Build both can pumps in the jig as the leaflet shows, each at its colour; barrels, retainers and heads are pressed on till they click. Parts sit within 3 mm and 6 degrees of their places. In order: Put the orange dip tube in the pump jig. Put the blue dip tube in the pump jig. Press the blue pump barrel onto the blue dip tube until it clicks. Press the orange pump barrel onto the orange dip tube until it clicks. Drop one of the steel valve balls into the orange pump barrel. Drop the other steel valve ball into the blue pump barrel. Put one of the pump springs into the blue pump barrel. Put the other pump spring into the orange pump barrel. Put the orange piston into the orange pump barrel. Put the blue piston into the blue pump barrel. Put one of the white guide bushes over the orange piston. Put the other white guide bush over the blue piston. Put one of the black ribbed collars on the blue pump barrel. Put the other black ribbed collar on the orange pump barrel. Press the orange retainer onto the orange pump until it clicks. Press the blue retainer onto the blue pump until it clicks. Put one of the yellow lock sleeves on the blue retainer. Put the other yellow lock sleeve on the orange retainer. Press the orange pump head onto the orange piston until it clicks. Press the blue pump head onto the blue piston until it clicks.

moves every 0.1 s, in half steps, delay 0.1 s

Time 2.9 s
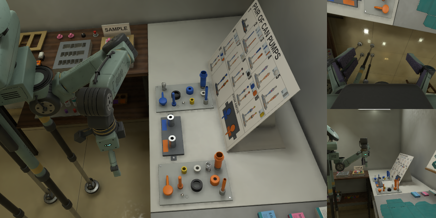C550 R450690364500600500520500402120e451659449

hold
B504497500
B515489500
B527481500
B535475500
B533477500
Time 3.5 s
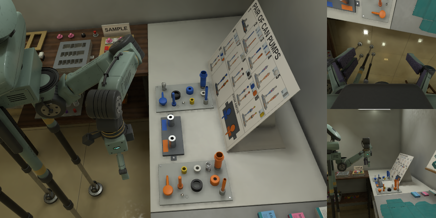C550 R459690360500600500520500402120e458659446

B525482500
B511493500
hold
hold
hold
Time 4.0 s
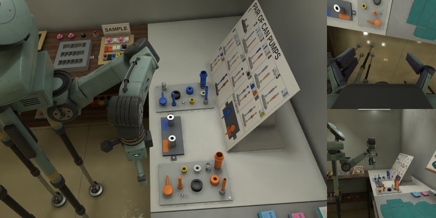C550 R468690356500600500520500402120e470659441

hold
hold
hold
R521510503500496500460
R545522505500490500460
R568532507500482500460
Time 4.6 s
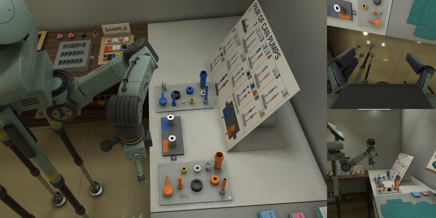C550 R470690357500600500521500402119e470660442

R584540508500478500460
R591544509500474500460e508520507
R595546512500470500460
R595544512499468498460
R594546510499468498460
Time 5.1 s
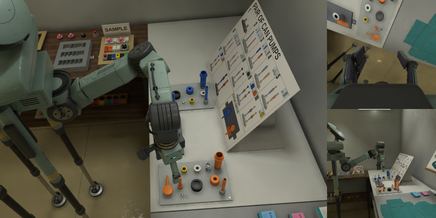C550 R492701359499600500542501409079e472666443

R594548510499468498466e511522490
R591550509499468498500e509520487
R591550509501470497500e510524480
R589552510501472497500e512528474
R584552508499474498500e511528472
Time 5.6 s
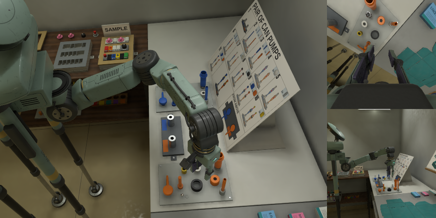C550 R518715362499600500567501426035e476673439

R577552507499478498500e510528471
R559546507499484498500
R535536503499492498500
R516520501
R504506498
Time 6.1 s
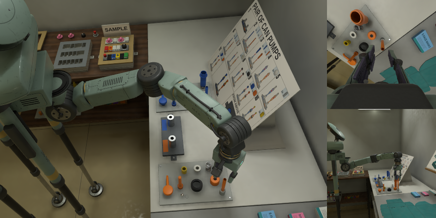C550 R536728365499600500579501439036e478681433

hold
hold
R500516500
R500534500
R502552499
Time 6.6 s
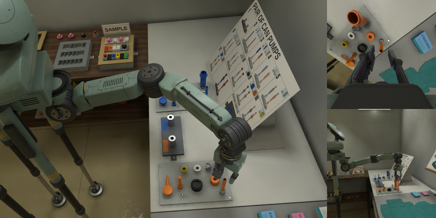C550 R536730364500600500579500438036e478681433

R500558500
R500548500e502516508
R500534500
R500518500
hold
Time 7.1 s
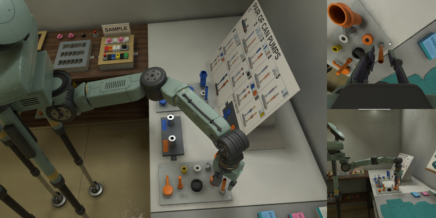C550 R536742364500600500579500438036e479687434

hold
hold
hold
R500500500500498500472
hold
hold
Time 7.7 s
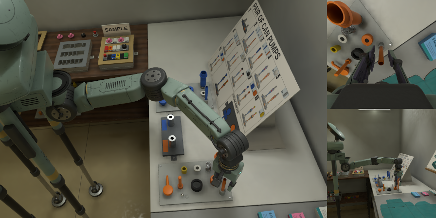C550 R536743364500600500579500439032e479688435

hold
hold
hold
hold
hold
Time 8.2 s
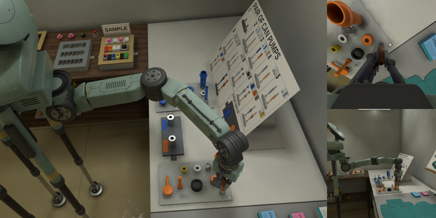C550 R536743364500600500579500439009e479688435

R500496500
R500476500
R500452500
R497436504
R495434507
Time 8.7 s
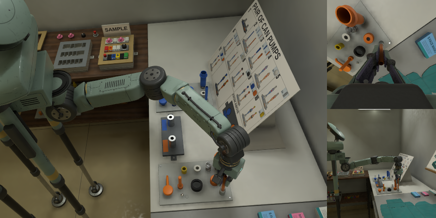C550 R536736364500600500579500439009e479685434

R489440514
R482446522e490466525
R474454533
R467462541
R459474549
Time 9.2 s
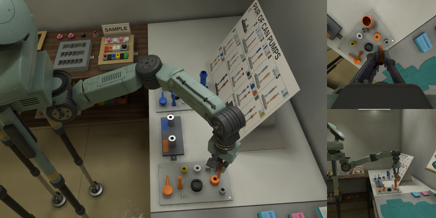C550 R530720372500600500579500439009e476676443

R454484556
R446492567e475488586
R440498574e467488592
R435506581e461496597
R432512584
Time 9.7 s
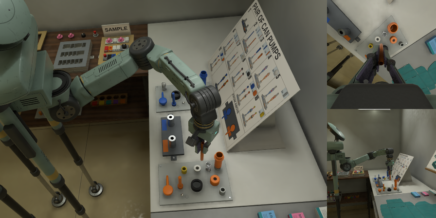C550 R516718388501600500579499439009e471673461

R432514584
R430518585
R433522582e441512584
R438524577e439512576
R448526563e449516560
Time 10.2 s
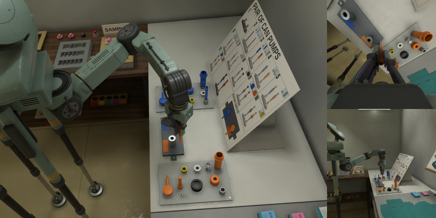C550 R496723412501600500579499439009e453677491

R465526542
R483518520
hold
hold
hold
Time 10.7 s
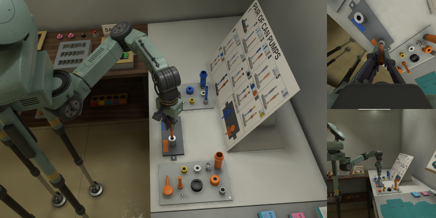C550 R491727418500600500579500439009e448679497

hold
R500504500
R500508500
R500514500
R502516499
R502518499
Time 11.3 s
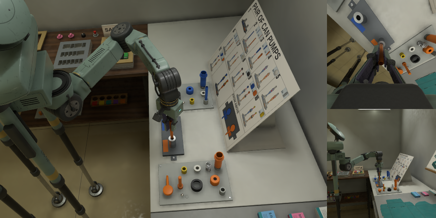C550 R491729418500600500579500439009e448680497

R500522500
R498530501
R500536500
R500540500
R500538500
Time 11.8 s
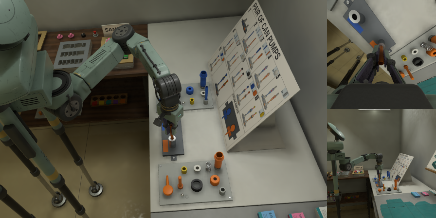C550 R491736418500600500579500439009e449684497

R500530500e499508503
hold
R500504500
hold
hold
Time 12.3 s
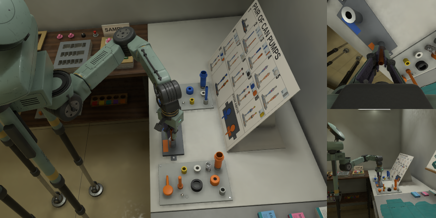C550 R491742418500600500579500439009e449686498

R500500500500502500527
hold
hold
hold
hold
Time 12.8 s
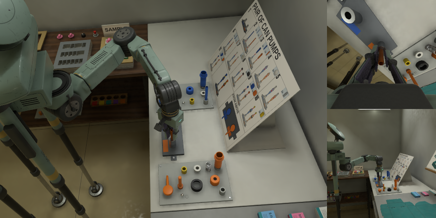C550 R491742418500600500579500438023e449686498

hold
hold
hold
R500494500
R500474500
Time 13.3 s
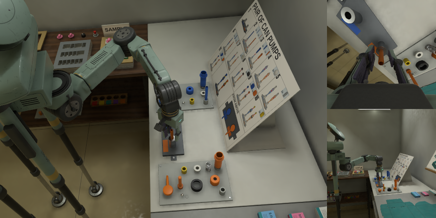C550 R491742418500600500579500438036e449686498

R500452500
R500440500
R502440504
R513452518
R527466538
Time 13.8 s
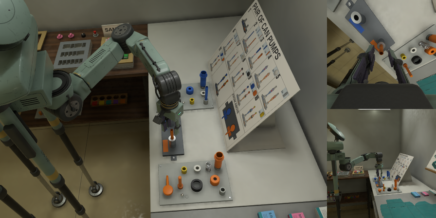C550 R491730418500600500579500438036e448681497

R542480559e477494518
R556486577
R560492586
R564496589
R564500589e488498508
